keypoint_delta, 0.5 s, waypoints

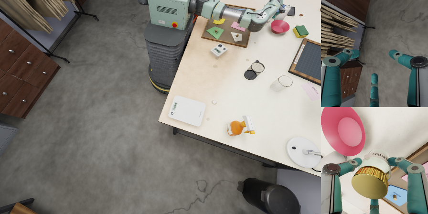R 762 785 997, 21 97 10, -95 18 25, 66, tips 0 -40 146, 35 21 146, -37 21 146. L -395 736 1525, -60 61 52, 80 40 45, 73, tips 0 45 146, 39 -22 146, -39 -22 146. Base. Camera 1625, -7 94 34, 100 8 0

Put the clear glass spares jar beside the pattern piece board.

R543505614482502532506498492t500515496i480488494m520489494 L500500499503501503496497498t500499500i500500500m500500500 B500500500
